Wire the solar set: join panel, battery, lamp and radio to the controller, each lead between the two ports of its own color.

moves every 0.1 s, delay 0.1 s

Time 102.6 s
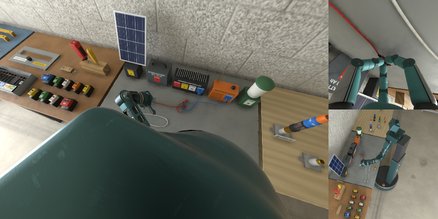C564 R475673349504590544401508492004t500493646i511506650m490506650e492639270 E541564

Rt500489504i503502500m496502500
Rt500485505i509505502m491505502
Rt500488504i510506503m490506503
hold
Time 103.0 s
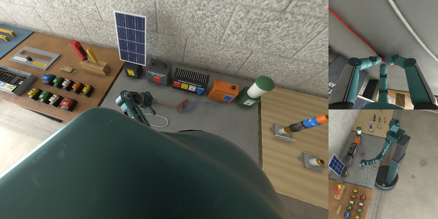C564 R475674349504590543401508492021t500480651i516509651m484509651e491639271 E541564

Ri503502501
R500499500
R500497500t500497500i502501500m498501500
R500495500t500496500i504502500m497502500
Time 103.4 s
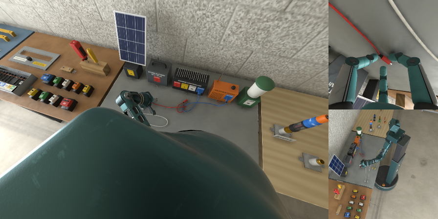C564 R475673349504590543401508492031t500476653i521512652m479512652e491639271 E541564

R500492500
R500488500t500498500
R500485500
R500489500
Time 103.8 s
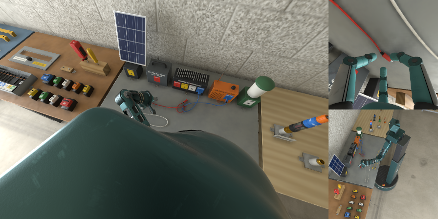C564 R475670349504590543401508492039t500472653i524514652m476514652e491638272 E541564

R500495500
hold
hold
R500493508503498504500t500503500i498499500m502499500
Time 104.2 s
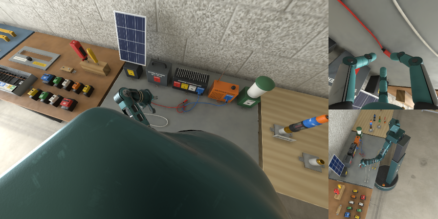C564 R475667349504590543401508492039t500472653i524514652m476514652e491638272 E541564

R500485517507496509500t500503499i497498499m502499499
R499479527513494515500t500507498i492495497m508495497
R499476533517493521500t500501500i499500500m501500500
R498469536521493528500t500504499i495497499m505497499
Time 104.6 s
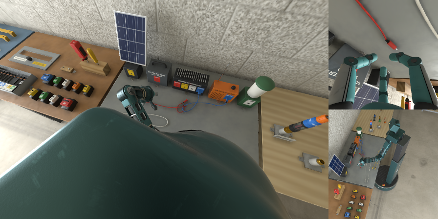C564 R474660360483581556402491485028t500477651i519511651m481511651e495639272 E541564

R499463534523495532500t500498501i502501502m498501502
R501459529521499535500
R503460522517502538500m497502501
R506468515508506540500
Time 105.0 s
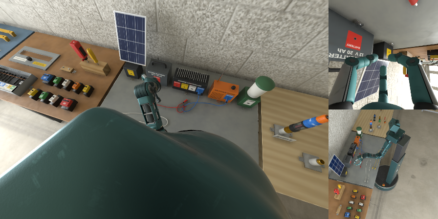C564 R473645371454551572413457475030t500476652i520512652m480512652e502641270 E541564

R507481510499508539500
R506495505489509537500
R504508501481509534500
R501517497475510531500
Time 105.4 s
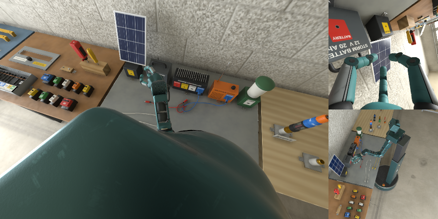C564 R475638375442526577446417487032t500476652i521512653m478512652e506641272 E541564

R499522494471510528500
R498523491469510526500
R497522489468510525500
R497519489468511524500
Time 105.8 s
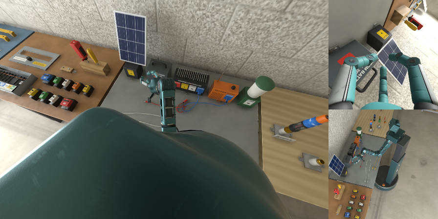C564 R474648371442536573488407536032t500476652i521512653m478512652e508639276 E541564

R498515489469513524500
R500511491470516523500
R501508492471518523500
R502506493471519523500
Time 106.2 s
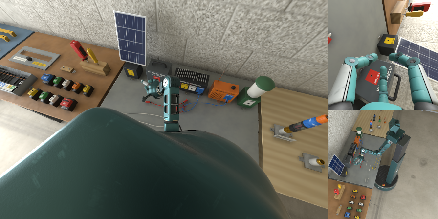C564 R474653368443546568523429566032t500476652i521512653m478512652e510638279 E541564

R504505494471520523500
R505504494471520523500
R505504492471519522500
R506505489469518522500
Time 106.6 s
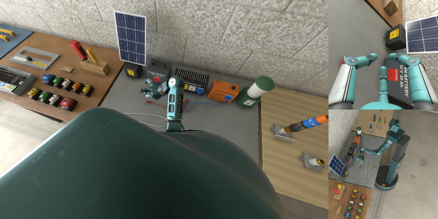C564 R476655365445555563560473575032t500476652i521512653m478512652e513638279 E541564

R507506487468516521500
R508507484467514520500
R510507482466511520500
R512507478464509520500
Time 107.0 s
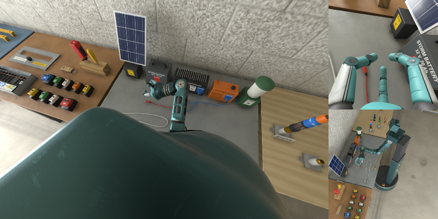C564 R479658358439565545576532557032t500476652i521512653m478512652e516638278 E541564

R513506477464508519500
R513506476465508519500
R513506478467508518500
R511505481471507516500
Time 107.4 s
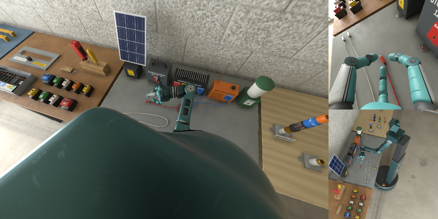C564 R483660349426564523568568528032t500476652i521512653m478512652e520638276 E541564

R509504486476507514500
R506503490482506511500
R504502494487505508500
R501501497493502504500
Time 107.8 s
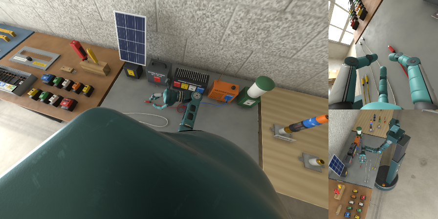C564 R486662343416553511553584496032t500476652i521512653m478512652e521639274 E541564

hold
R500500500
hold
Rt500502500i497498500m502499500
R497502504t500505500i495497500m504498500
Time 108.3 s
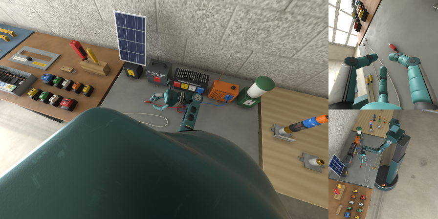C564 R486662342416553510552585494031t500476652i520512653m479512652e521639274 E541564

R493504508
R490508512t500501500i499499500m501499500
R488511514t500503499i495497498m504497498
R488515513t500501500i499500500m501499500
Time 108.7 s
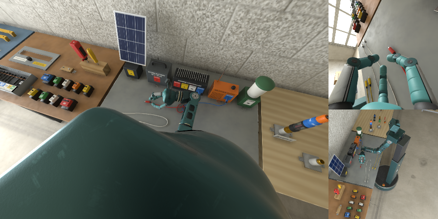C564 R483665347416553510552585494022t500480652i516509652m482510652e521637278 E541564

R489518511t500502499i497498498m503499499
R492518507t500505498i493496497m506496498
R495516504t500500501i502501501m500500501
R498514501t500501500i499500500m501499500
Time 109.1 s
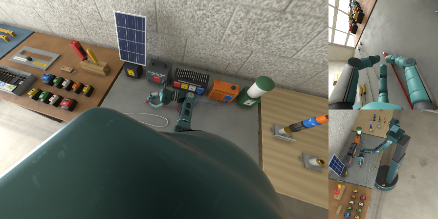C564 R479672350416553510552585494013t500484651i511507650m487508651e520635283 E541564

R499511500t500499502i501501502m499501502
R500506500t500504501i498499501m502499501
R500503501i498499501m503498501
Rt500505500i497498500m504498500
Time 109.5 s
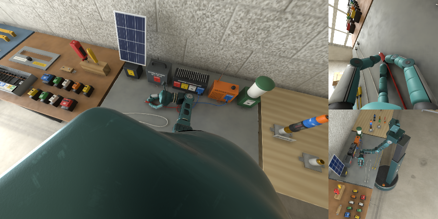C564 R479675350416553510552585494012t500486653i512507652m487508653e521634284 E541564

R500502500t500502499i498499499m502499499
Rt500506498i493496497m506496497
Rt500509496i489494494m510494494
Rt500509495i488493493m511493493
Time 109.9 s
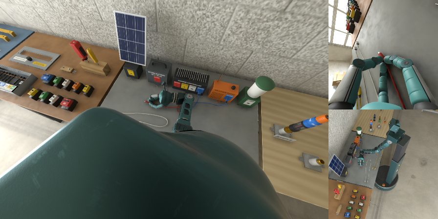C564 R479675350416553510553585494002t500492651i508505651m490506651e521634285 E541564

Rt500504498i491495496m509495496
Rt500505498i489494494m511494494
R500499500
R500497500
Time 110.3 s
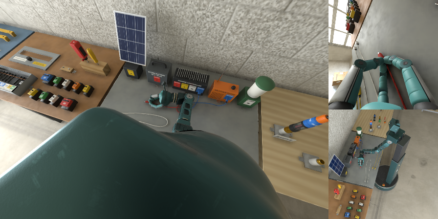C564 R479675350416553510553585494001t500494650i508505652m491505651e521634285 E541564

R500493500
R500491499t500505497i488493493m511493493
R500488499
R500485500
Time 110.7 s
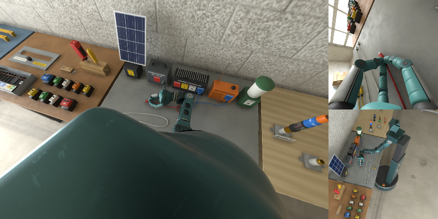C564 R479672350416553510553585494000t500495650i508505652m491505651e520635283 E541564

R500487500
R500493500
hold
hold
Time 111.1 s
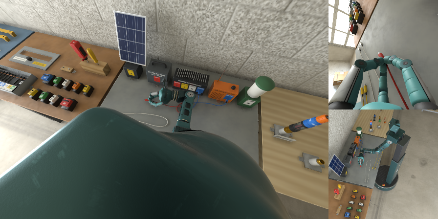C564 R479669350416553510553585494000t500495650i508505652m491505651e520636282 E541564

hold
R497497500500501501500
R493493501500501502500
R488490501500501503500
R485488502501502503500
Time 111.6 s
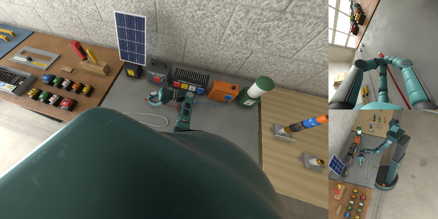C564 R477667350415551511551586493000t500495650i508505652m491505651e519636281 E541564

R482487502501502504500
R481485502501502505500
R479484502501502505500
R479485502501502505500
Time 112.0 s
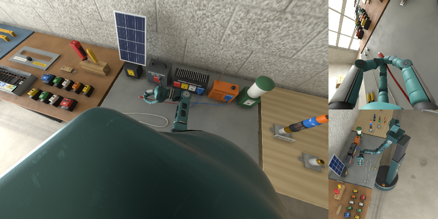C564 R470661351413547514546589493000t500495650i508505652m491505651e516638278 E541564

R478485502501501505500
R478485503501501505500
R478485504501501505500
R478486503501501505500
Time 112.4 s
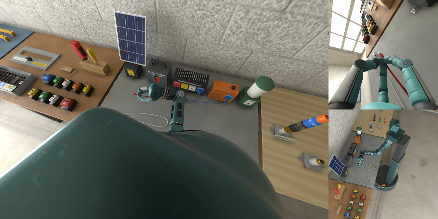C564 R461655352410541516540591493000t500495650i508505652m491505651e513639277 E541564

R478486503501501505500
R479487502501501504500
R481488502501501504500
R483491502500501504500
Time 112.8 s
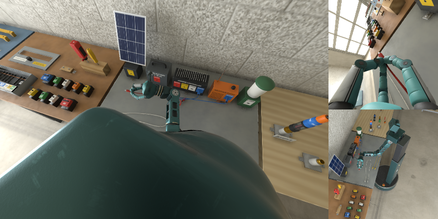C564 R452649354408535517534594494000t500495650i508505652m491505651e510639277 E541564

R486493501500501503500
R488494501501501502500
hold
R497499500500500501500
